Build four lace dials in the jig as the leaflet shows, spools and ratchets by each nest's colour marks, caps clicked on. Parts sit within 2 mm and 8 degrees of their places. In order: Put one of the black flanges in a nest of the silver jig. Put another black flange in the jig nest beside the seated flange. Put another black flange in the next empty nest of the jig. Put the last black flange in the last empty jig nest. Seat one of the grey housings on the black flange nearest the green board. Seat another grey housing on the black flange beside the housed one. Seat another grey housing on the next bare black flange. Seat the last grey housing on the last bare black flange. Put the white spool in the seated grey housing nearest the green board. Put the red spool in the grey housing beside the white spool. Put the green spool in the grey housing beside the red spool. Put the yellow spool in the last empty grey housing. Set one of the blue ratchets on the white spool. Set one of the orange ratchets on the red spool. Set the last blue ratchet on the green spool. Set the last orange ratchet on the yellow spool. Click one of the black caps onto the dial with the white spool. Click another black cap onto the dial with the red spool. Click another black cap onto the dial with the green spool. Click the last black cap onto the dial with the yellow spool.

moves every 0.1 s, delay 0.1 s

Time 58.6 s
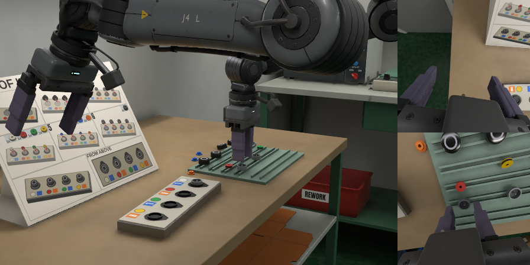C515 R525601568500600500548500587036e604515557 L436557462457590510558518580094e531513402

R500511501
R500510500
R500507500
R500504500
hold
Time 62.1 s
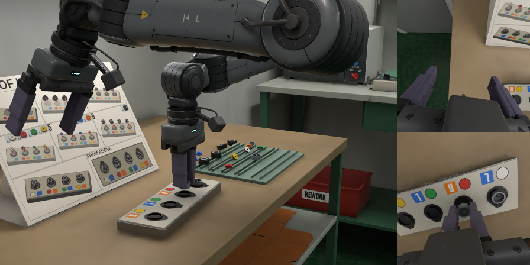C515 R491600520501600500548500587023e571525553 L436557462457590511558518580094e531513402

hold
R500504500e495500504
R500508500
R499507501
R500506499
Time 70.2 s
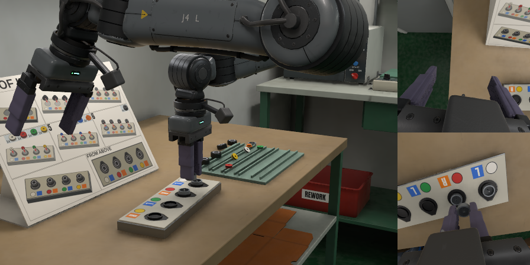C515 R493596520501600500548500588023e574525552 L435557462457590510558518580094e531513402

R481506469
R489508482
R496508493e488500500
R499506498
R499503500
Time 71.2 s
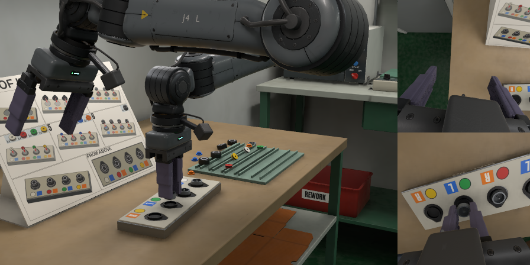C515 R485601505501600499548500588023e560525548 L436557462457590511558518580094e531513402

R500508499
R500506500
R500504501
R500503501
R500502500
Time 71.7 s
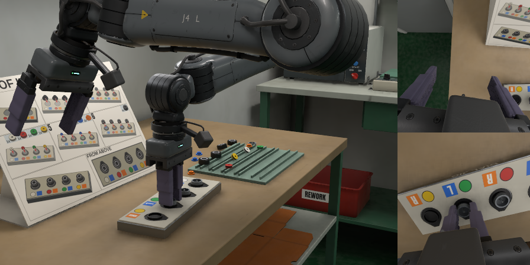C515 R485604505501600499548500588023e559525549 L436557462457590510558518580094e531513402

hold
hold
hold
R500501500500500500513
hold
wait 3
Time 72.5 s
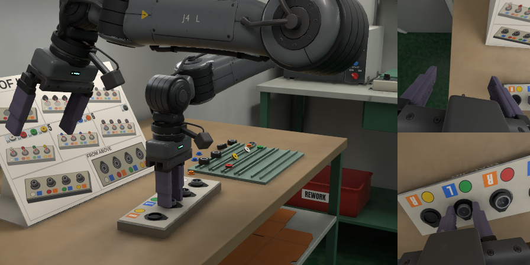C515 R485605505501600500548500587036e558525549 L436557462457590511558518580094e531513402

hold
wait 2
R500493500
R501486502500501500500
R505482512500505500500
R510482524500509499500
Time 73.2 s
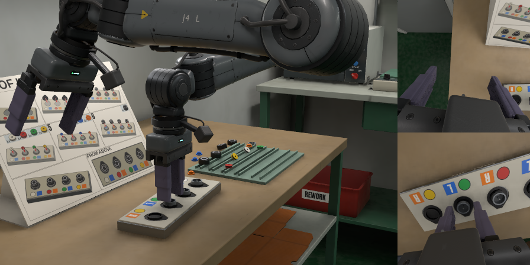C515 R485601506500600499550500587036e560525549 L435557462457590511558518580094e531513402

R516488536500513499500
R519496544501516500500
R520500548501516500500
R520500549500516500500
R521500548500516500500
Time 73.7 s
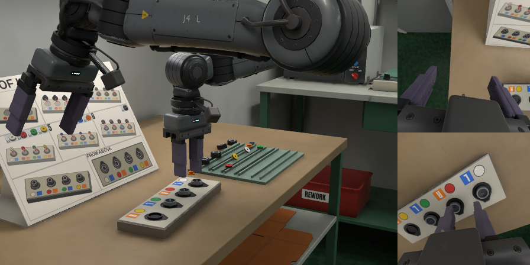C515 R494596529501600499571500570036e577525551 L436557462458590511558518580094e532513402

R521500548501516500500
R520500548501517500500
R520500548501517500500
R520501547501516500500
R520500548501516500500
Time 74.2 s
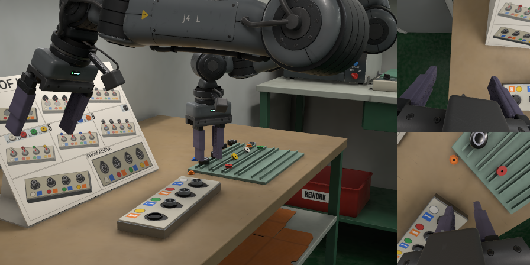C515 R506596556501600500590500544036e591521545 L436557462458590511558518580094e532513402

R520500548500516500500
R520500548500516500500e491501485
R519500548501516500500e487503491
R519500549501516499500
R521500547501516499500
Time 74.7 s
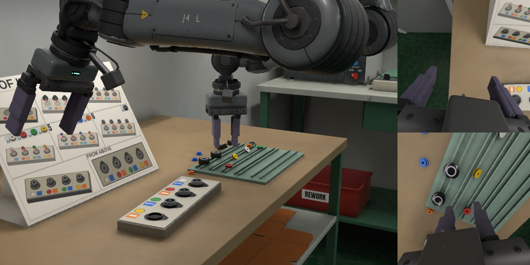C515 R517596583500600500599500514036e588521535 L436557462457590511558518580094e531513402

R520499548501516500500
R520500549500516500500
R519500548500516500500
R520500548501516500500
R521499548501516499500
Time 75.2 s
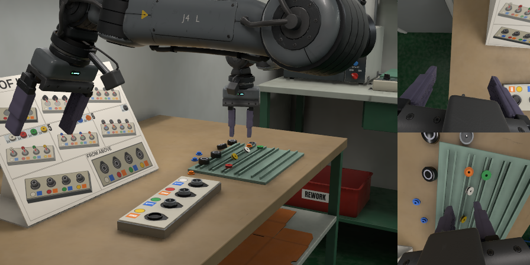C515 R528596610500600499598500483036e575524536 L435557462457590511558518580094e531513402

R520500548501516499500
R518502547501516500500
R515510537501514500500
R511517525500511500500
R506516512500506500500
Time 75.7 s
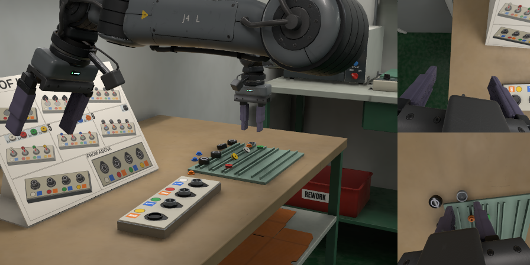C515 R537600634500600500589500455036e568525551 L436557462457590511558518580094e531513402

R502511504501502499500e507499509
R500507500e507499505
R500503500
R500501500
hold
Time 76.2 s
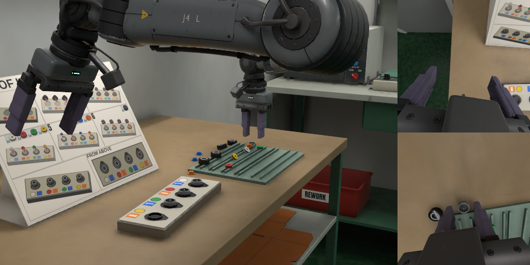C515 R538604636501600500588499452036e570525556 L435557462457590511558518580094e531513402

hold
hold
R498505498
R497510497
R498511498
R499509500
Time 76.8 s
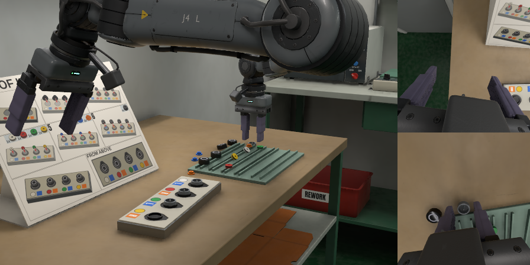C515 R538607635501600500588499452036e570525556 L436557462457590510558518580094e531513402

R500506501
R500504500
hold
hold
hold
R500500500500500500464
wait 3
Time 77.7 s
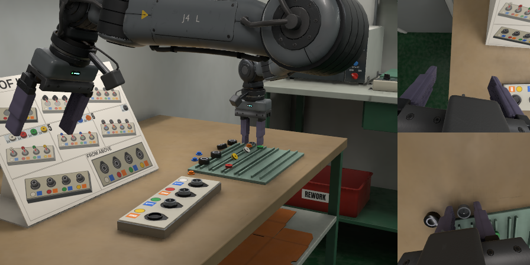C515 R538610635501600500588499452036e570525557 L436557462457590511558518580094e531513402

hold
hold
hold
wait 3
R499493500
R499485499
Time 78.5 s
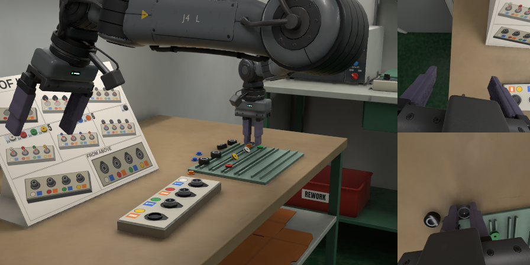C515 R538610635501600500588499452023e570525557 L436557462457590511558518580094e531513402

R498475494500498500500
R495470487500495500500
R488478472499493500500
R482488458499492500500
R479496450500491500500
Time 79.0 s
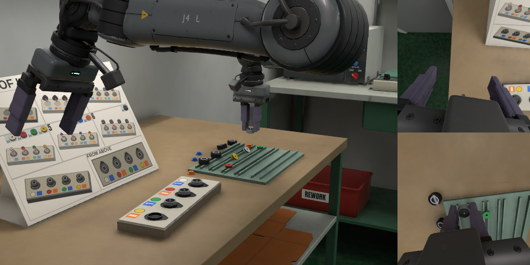C515 R535597628501600500591500458023e569525548 L436557462457590511558518580094e531513402

R479500450500491500500
R479500451499492500500
R478500451499492500500
R478500451500492500500
R479500451500492501500
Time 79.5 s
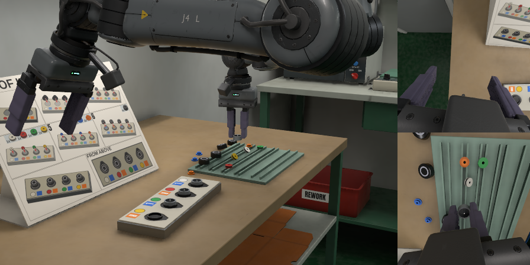C515 R523596601501600500596499473023e579523533 L435557462457590510558518580094e531513402

R479500451499492501500
R478500451499491500500
R478500451500491500500
R479501451500492500500
R479500451499492500500
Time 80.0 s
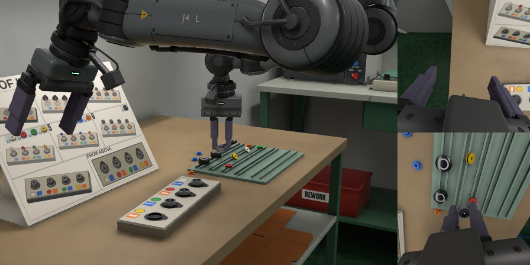C515 R512596573501600501599499489023e591521536 L435557462457590510558518580094e531513402

R478500451499492501500
R478500451499492501500
R480500451500492500500
R479500451500492500500
R478500451499491500500
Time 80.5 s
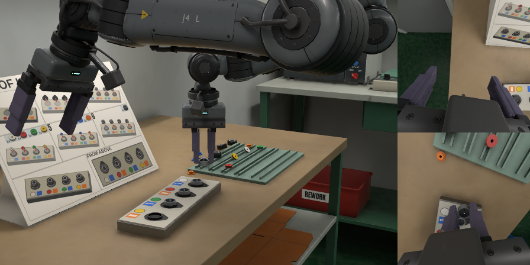C515 R501596545501600501600499505023e589522548 L436557462457590510558518580094e531513402

R479500450499491500500
R479500450499492500500
R479500451500492500500
R478499451500492500500
R478499451499491500500
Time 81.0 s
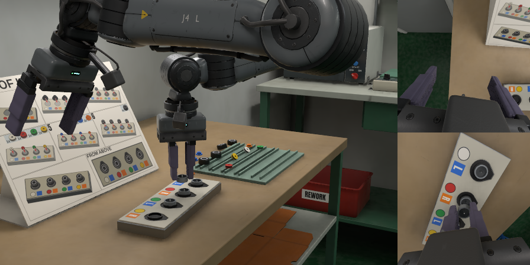C515 R489597517501600501598499521023e572525549 L436557462457590510558518580094e531513402

R480500452499492500500e465499484
R483503458500493500500
R485505467499494500500
R491507480
R497508492
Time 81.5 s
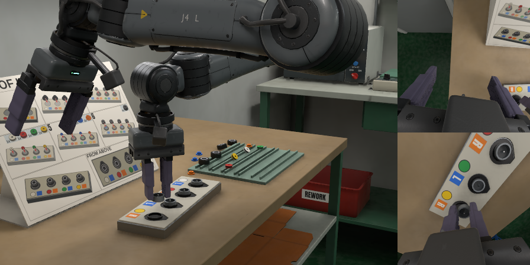C515 R479598493501600501594499535023e553525540 L435557462457590510558518580094e531513402

R500507498
R500503499
hold
hold
hold
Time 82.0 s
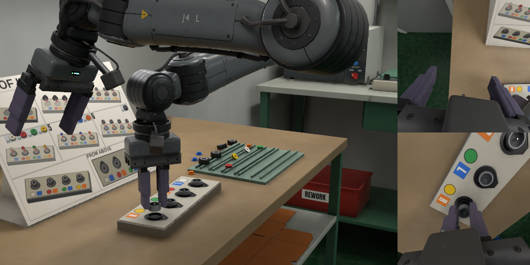C515 R478600491501600500594499535023e552524538 L436557462457590510558518580094e531513402

hold
R500505500
R500509500
R500507500
R500505500
R500505500
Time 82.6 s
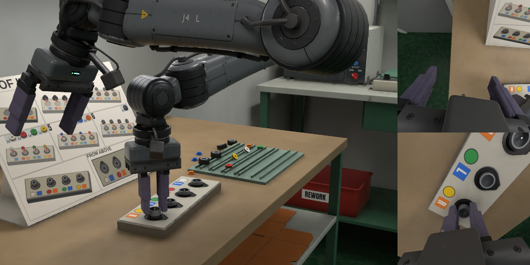C515 R478603491501600500594499535023e551524538 L435557462457590510558518580094e531513402

R500504500
R500502500500499500500
hold
hold
R500501500500500500513
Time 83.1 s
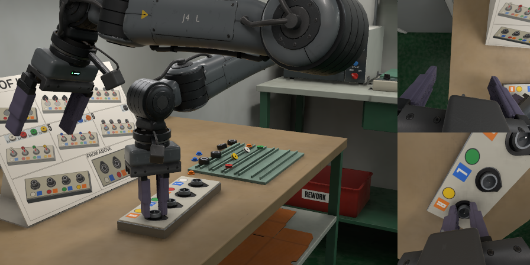C515 R478605491501600500593499536023e550524538 L436557462457590511558518580094e531513402

hold
hold
hold
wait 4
R500493500500500500494
R501484501
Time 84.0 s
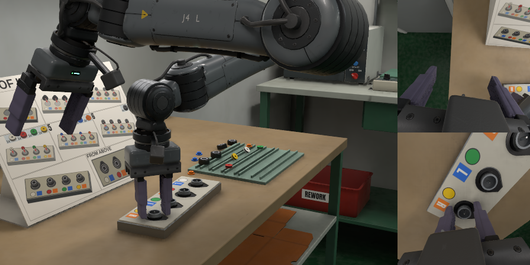C515 R478605491501600500593499536036e550524538 L436557462457590511558518580094e531513402

R503475505500498500500
R507471511500496500500
R516478525500494500500
R525488537500493500500
R530495544501493500500
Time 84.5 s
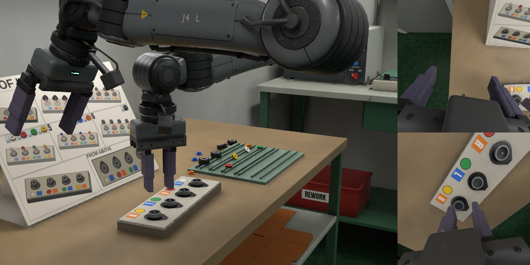C515 R481592496500600500591500541030e559525542 L435557462457590511558518580094e531513402

R530499545501492500500
R529501545500492500500
R530501545500493500500
R530501545500493500500
R529501544500493500500
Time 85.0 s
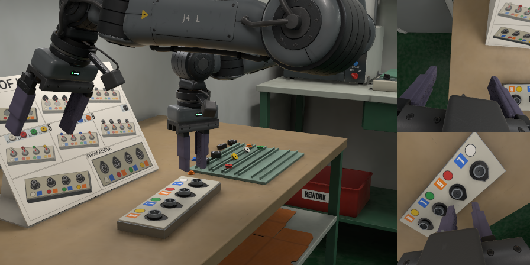C515 R498591522500600500584500554030e582523552 L436557462458590511558518580094e532513402

R529500544501493499500
R529500544501493499500
R528500545500493500500e525490484
R528500545500493500500e519492479
R528500545500493500500e513494476
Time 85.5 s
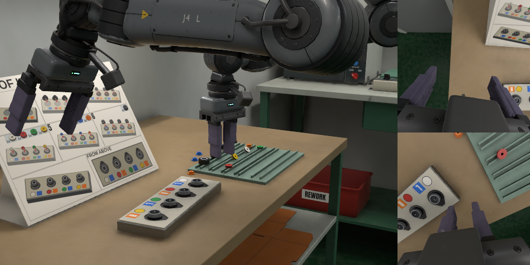C515 R514591547500600500576500565030e600518547 L436557462458590511558518580094e532513402

R529500545500493500500e506496473
R530500545501493499500e497498473
R529501545501493501500e496500481
R528501546505493506500e522489511
R526500548509494513500e553472537
